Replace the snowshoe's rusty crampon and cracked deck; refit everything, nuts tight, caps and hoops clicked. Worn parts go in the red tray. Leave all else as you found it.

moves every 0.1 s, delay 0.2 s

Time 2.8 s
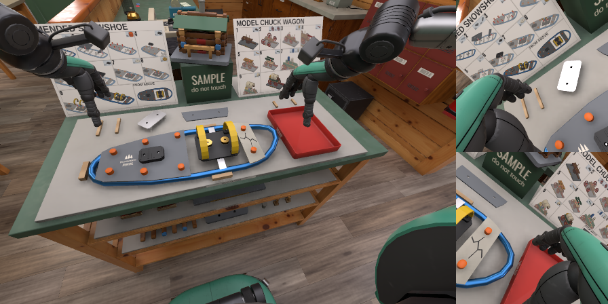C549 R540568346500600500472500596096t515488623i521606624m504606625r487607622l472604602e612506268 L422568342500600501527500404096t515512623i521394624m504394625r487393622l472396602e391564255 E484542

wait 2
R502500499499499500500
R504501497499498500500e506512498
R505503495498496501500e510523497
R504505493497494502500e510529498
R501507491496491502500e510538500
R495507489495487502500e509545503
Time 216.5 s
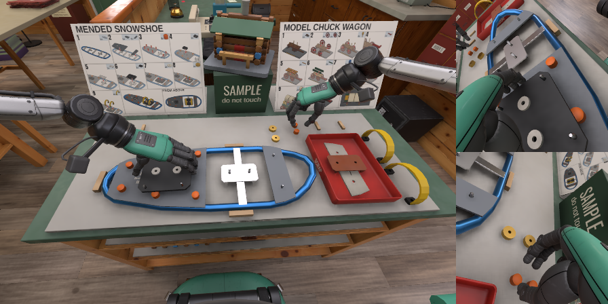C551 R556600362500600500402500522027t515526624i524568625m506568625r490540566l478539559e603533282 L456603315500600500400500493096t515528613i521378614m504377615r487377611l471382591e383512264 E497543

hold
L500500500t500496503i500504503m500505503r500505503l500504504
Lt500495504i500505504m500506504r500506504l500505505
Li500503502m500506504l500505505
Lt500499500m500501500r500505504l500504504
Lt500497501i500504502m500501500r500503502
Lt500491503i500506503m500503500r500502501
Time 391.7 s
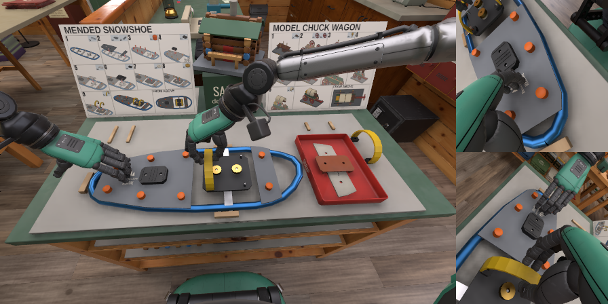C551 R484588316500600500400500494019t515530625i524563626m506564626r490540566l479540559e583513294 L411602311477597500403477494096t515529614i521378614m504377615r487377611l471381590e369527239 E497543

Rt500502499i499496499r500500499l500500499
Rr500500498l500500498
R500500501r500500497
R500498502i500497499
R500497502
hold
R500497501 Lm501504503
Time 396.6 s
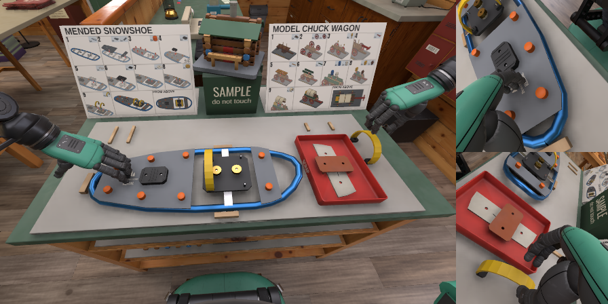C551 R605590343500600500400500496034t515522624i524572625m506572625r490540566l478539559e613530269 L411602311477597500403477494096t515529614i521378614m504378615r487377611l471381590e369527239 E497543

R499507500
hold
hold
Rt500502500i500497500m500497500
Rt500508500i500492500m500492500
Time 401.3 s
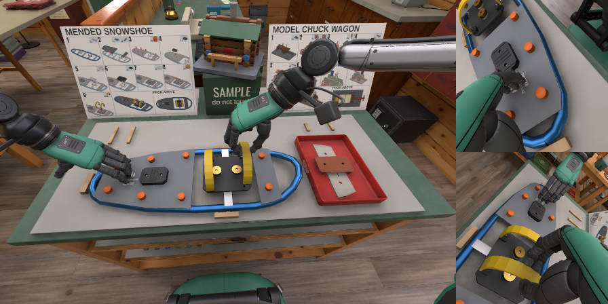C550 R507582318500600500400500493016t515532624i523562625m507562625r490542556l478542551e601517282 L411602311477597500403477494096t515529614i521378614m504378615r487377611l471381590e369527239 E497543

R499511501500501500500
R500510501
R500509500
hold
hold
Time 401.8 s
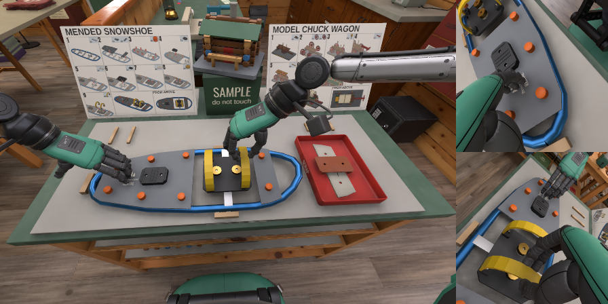C550 R506588318501600501400501494016t515532624i523562625m507562625r490542556l478542551e600518283 L411602311477597500403477494096t515529614i521378614m504378615r487377611l471381590e369527239 E497543

R499500501
Lm501503502
Rt501509498i500495499m499495498
R500500501500499500500t500503499i500498499m500498499
Rt500499500i500501500m500501500
R499500501500499499500t500499500m500502500
R499500500500498499500t500499500i500502500m500502500
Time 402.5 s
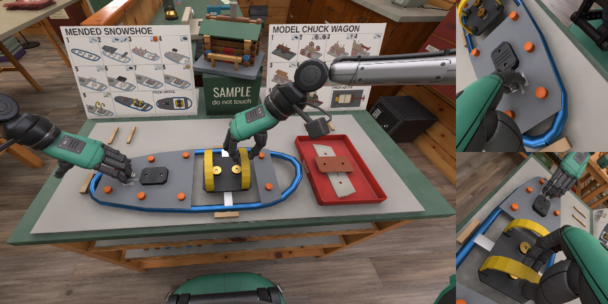C550 R506588318500600501400500493018t515530624i524563625m506563625r490542556l478542551e600519283 L411603311477597500403477494096t515529614i521378614m504377615r487377611l471381590e369527239 E497543

Rt500498500i500503500m500503500
R500500500500499500500t500497500i500504500m500503500
R500498501500499500500t500497500r500499502l500499501 Lm500503503
R499496501m500502500r500499504l500499504
R499490501499501501500r500498507l500499503
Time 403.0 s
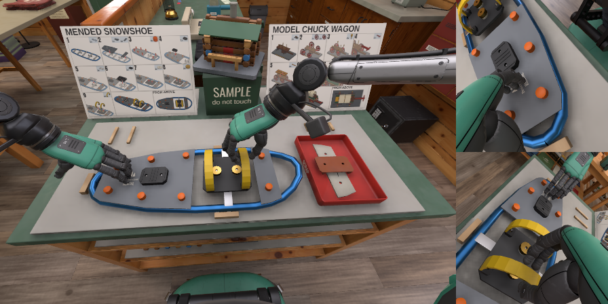C550 R506588318501600501400501491025t515527624i524567625m506567625r490542556l478541551e600519283 L411603311477597500403477494096t515529614i521378614m504377615r487377611l471381590e369527239 E497543

R499485501499503501500t500499500r500499506l501499505
R500489500r500500504
R500496500r500500502l500500503
Rr500500502l500500502
Rr500500502
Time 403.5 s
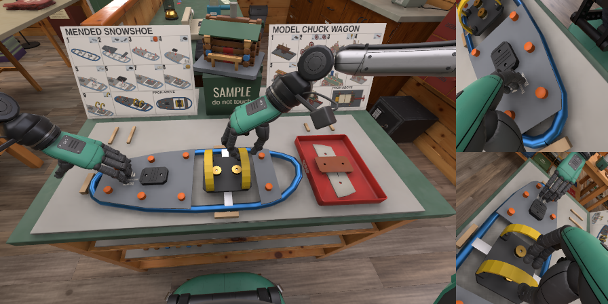C550 R506583318500600500400500493027t515526624i524568625m506568625r490540564l478540557e601518282 L411603311477597500403477494096t515529614i521378614m504377615r487377611l471381590e369527239 E497543

R500500501r500500502
R505500501l501500501e502499497
R510501502e506500494
R513502502l500499501e509503492
R512502501e507502493
R507505501
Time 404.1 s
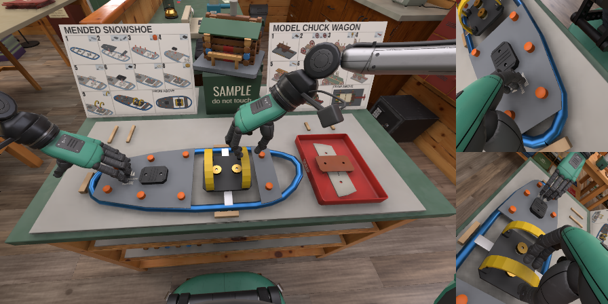C551 R510583318500600500400500493027t515526624i524568625m506568625r490540566l479540559e603518280 L411602311477597500403477494096t515529614i521378614m504377615r487377611l471381590e369527239 E497543

R502507501
R500508501l501500500
R499508501
R500508500i500501500
R500510500i500502501m500501501
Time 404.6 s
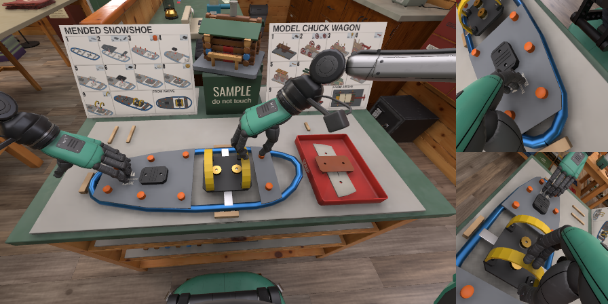C551 R512586319500600500400500493026t515526624i524567625m506568625r490540566l479539560e604519279 L411602311477597500403477494096t515529614i521378614m504377615r487377611l471381590e369527239 E497543

R501511501
R501509501499500499500i500504502
R501503502i500505502m500503502 Lm502504502
R501496502
R500493501i500505501m500503501
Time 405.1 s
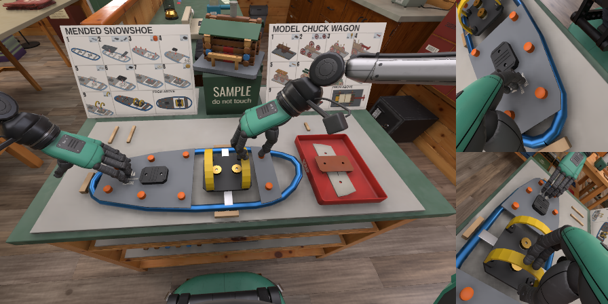C551 R511586319499600500400499494026t515526624i523566625m506567625r490540566l479539560e604520280 L411602311477597500403477494096t515529614i521378614m503377615r487377611l471381590e369527239 E497543

R499492501i500502500m500501500 Lm501503503
R494495500i500499499m500499499
R489497499i500498499
R487500500i500498500
R488501500e492493506
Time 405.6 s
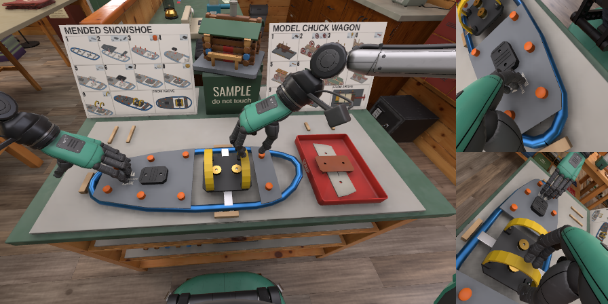C551 R510583318500600500400500494028t515526624i523569625m506569625r490540566l479539560e603518280 L411602311476597500403476494096t515529614i521378614m504377614r487377611l471381590e369527239 E497543

R492505500e494497505
R496508500e498502503
R499511501e500505502
R500510501e500502501
R500507501 Lm500504503
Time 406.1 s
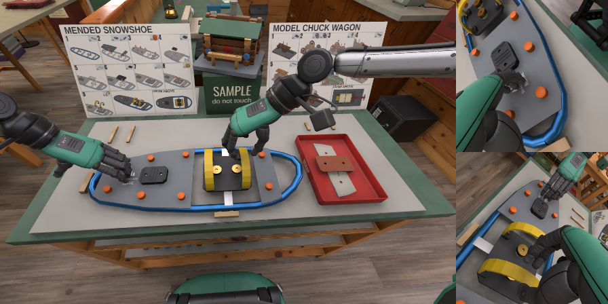C551 R506586318500600500400500494028t515526624i523568626m506569625r490540566l479539560e601518283 L411602311476597500403476494096t515529614i521378614m504377615r487377611l471381590e369527239 E497543

Lm500504504
hold
R500500500
Rt500502500i500496500m500498500
Rt500504500i500494500m500495500
Rt500504500i500494499
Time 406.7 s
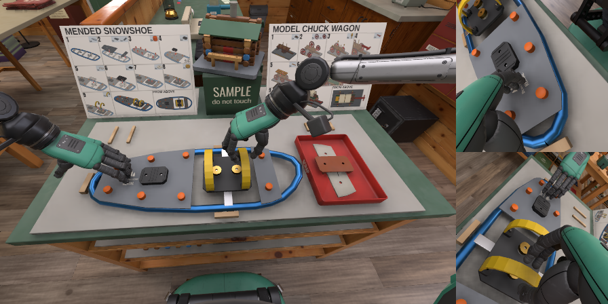C551 R507588318500600500400500494027t515526624i523568626m506568625r490540566l479539560e600518283 L411602311477597500403477494096t515529614i521378614m504378615r487377611l471381590e369527239 E497543

Rt500504500i500494499m500495500
Rt500504500i500499500m500495500 Lm501503502
Rm500501500
Rt500501499i500498499m500499499
Rt500501499i500497499m500498499r500500498l500500499
Rr500500497l500500498
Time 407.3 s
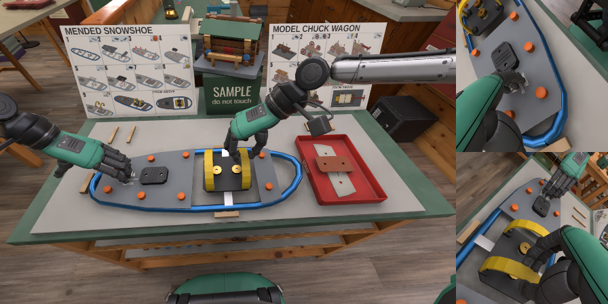C551 R506588318500600500400500494018t515531624i524563626m506564625r490540566l479539560e600518283 L411602311477597500403477494096t515529614i521378614m504378615r487377611l471381590e369527239 E497543

R500500500
R500499500l500501498 Lm500504503
R500498500r500500499
R500497500
hold
hold
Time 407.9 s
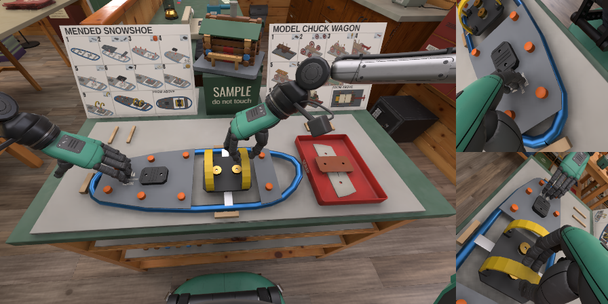C551 R506587318500600500400500494018t515531624i524563625m506564626r490540563l478540557e601518283 L411602311477597500403477494096t515529614i521378614m504377615r487377611l471381590e369527239 E497543

Rt500501500
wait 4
R501500500
hold
hold
hold
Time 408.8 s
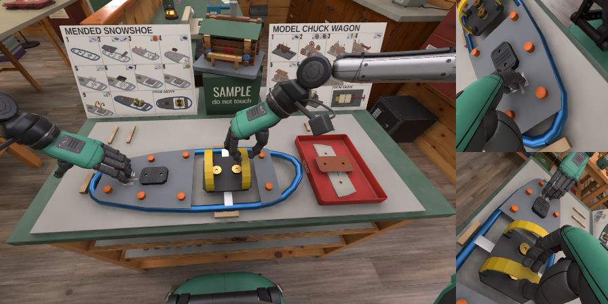C551 R507587318500600500400500494016t515532624i524562625m506563625r490540563l478540557e601518282 L411602311477597500403477494096t515529614i521378614m504377615r487377611l471381590e369527239 E497543

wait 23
Rt500499500i499500500m500500499 L498501499
R500501501500499500500t500492501i500507501m500507500r500500501l501500501 L498496499
Rt500485501i500514500m500514500r500500502l500499502 L499492499
R500500500501498500500t500484501i500516500m500515501l500499503 L500488500m501503501
Rt500489500m500510500r500500502l500500502 L500486500m500498498
R500498499500499500500m500504500 L500486499m500497497
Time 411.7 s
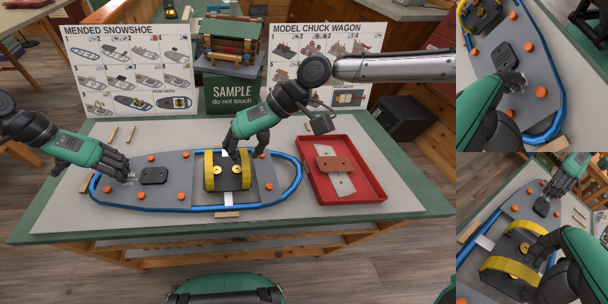C551 R507587318500600500400500492041t515519625i524575626m506576626r490540565l478539559e601518282 L410599310474597498404474494096t515529614i521378614m504381618r487377611l471381590e369526238 E497543

R500490500500501500500 L500487500
R501480500500503500500 L500487500m500498499
R510474497500504500500 L500487500500500499500
R521474494499503500500 L500486499500499498500
R533480491500503500500e525501470 L501483497500498494500
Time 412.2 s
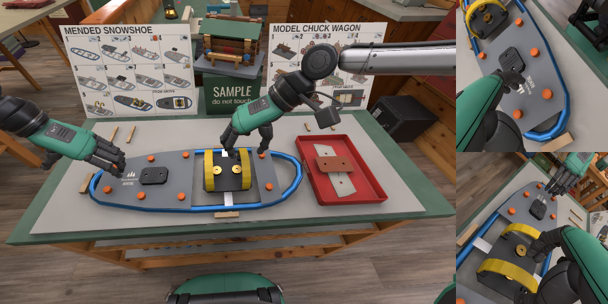C551 R508580317500600500400500495050t515514624i524579626m506579626r490540566l479539560e603517279 L410593310474597499404474494096t515529614i521378614m504378615r487377611l471381590e369526237 E497543

R541488489500502500500e527506465 L503479495501497490500
R546493488499502500500 L506479493501496487500
R546495488499502500500 L507481491501496486500
R542495489499502500500 L507485491501497488500
R536495491 L505489493501498491500
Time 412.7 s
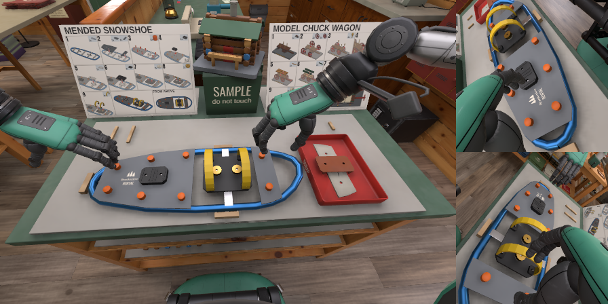C551 R529574312499600501400499499050t515514624i524579626m506579626r490540566l479539560e617522261 L413583307491600499401491489096t515529614i521378614m504377615r487377611l471381590e367532230 E497543

R522497495 L503494496500499495500
R509499498
hold
hold
hold
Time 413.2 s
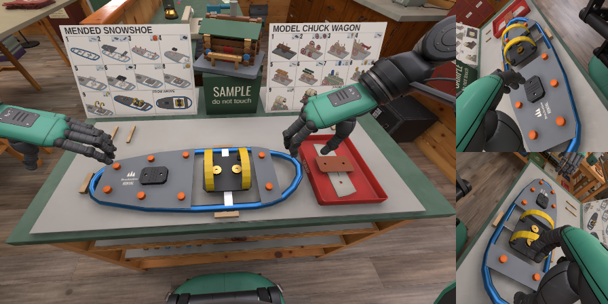C551 R539572309500600500400500500050t515514624i524579626m506579626r490540566l479539560e621527252 L415580306500600500401500487096t515529614i521378614m504377615r487377611l471381590e367535226 E497543

hold
hold
R500500500500501500500
hold
hold
hold
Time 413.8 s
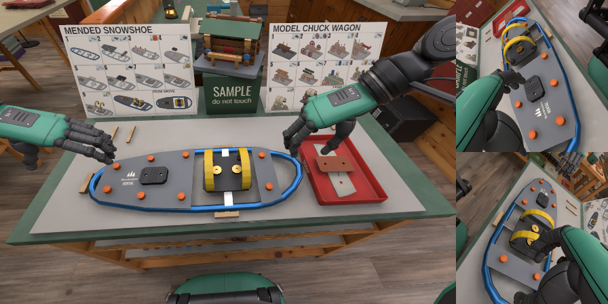C551 R539572310500600500400500501050t515514624i524579626m506579626r490540566l479539560e621527253 L415580305500600500401500487096t515529614i521378614m504377615r487377611l471381590e367535226 E497543

hold
hold
hold
hold
hold
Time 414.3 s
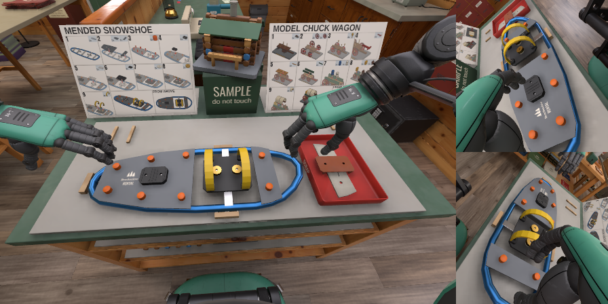C551 R539572310500600500400500501050t515514624i524579626m506579626r490540566l479539560e621527253 L415580306500600500401500487096t515529614i521378614m504377615r487377611l471381590e367535227 E497543

hold
hold
hold
hold
hold
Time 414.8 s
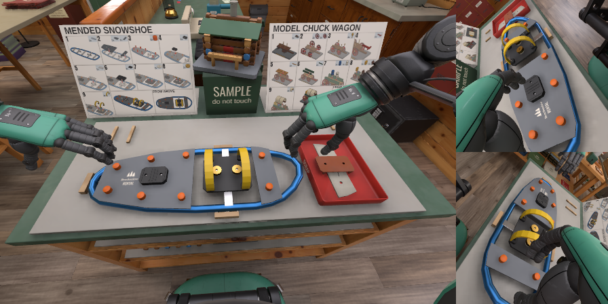C551 R539572310500600500400500501050t515514624i524579626m506579626r490540566l479539560e621527253 L415580306500600500401500487096t515529614i521378614m504377615r487377611l471381590e367535227 E497543

done
